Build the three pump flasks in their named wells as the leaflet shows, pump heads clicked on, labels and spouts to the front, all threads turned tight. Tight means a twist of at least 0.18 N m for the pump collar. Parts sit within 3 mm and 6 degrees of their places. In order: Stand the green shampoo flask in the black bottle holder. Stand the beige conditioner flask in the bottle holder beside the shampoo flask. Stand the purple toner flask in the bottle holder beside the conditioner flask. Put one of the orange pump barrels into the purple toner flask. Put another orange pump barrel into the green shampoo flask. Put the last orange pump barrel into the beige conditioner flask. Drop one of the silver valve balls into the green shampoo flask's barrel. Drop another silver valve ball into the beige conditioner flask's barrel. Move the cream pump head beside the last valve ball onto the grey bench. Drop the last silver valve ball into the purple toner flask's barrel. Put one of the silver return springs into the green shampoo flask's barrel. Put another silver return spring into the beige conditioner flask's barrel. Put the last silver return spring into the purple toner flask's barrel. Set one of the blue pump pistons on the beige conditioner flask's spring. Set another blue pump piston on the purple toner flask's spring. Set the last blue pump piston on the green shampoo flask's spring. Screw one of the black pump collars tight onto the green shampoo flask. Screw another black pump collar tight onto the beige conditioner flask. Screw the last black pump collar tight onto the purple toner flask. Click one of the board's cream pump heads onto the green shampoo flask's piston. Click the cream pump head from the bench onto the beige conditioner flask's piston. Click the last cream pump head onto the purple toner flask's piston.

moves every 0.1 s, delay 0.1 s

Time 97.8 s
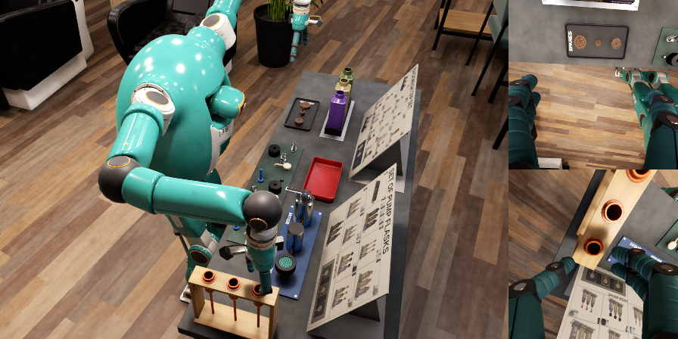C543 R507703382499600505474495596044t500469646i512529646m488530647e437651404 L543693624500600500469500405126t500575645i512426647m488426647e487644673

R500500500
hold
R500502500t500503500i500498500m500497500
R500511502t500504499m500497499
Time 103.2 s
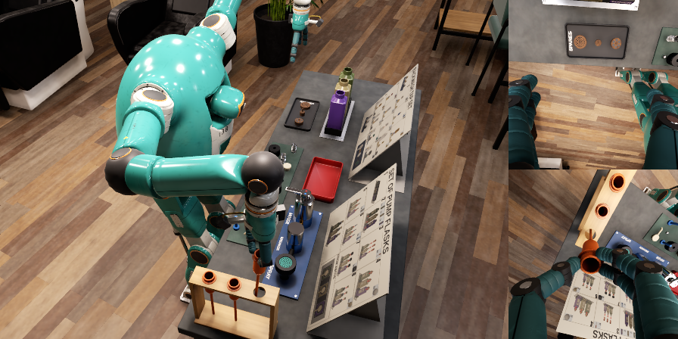C543 R507675384499600505475495597019t500477645i512511646m488514646e443645406 L543693624500600500469500405126t500575645i512426647m488426647e487644673

R506466510499502500500e509477508
R510476519500502500500e509480507
R514485528500503500500e508488505
R520495537500503501500e509495504
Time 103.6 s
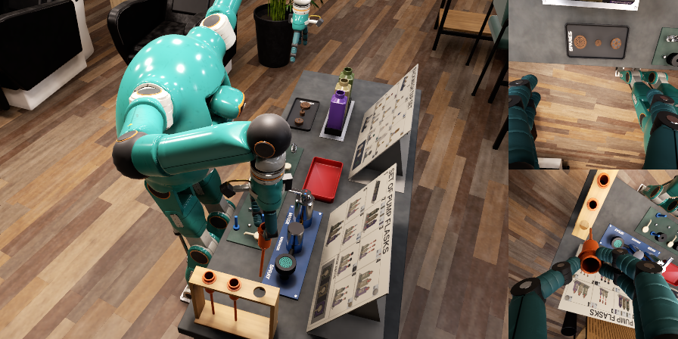C543 R511663392499600505479495598019t500477645i512511646m488514646e447637409 L543693624500600500469500405126t500575645i512426647m488426647e487644673

R524500543500503500500e513497503
R525502546500503500500e515497504
R525502547500503500500e517497505
R525502547501503500500e520495507
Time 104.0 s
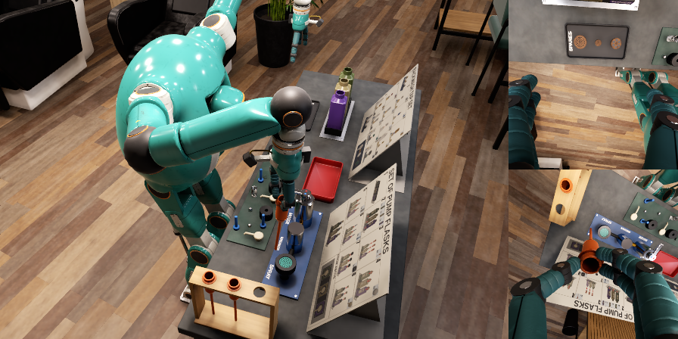C543 R520663409499600504483496598019t500477645i512511646m488514646e451636410 L543693624500600500469500405126t500575645i512426647m488426647e487644673

R525503547501503500500e521493509
R525501547500503499500e521490511
R525503547500503499500e525493512
R525503547501503500500e528495514
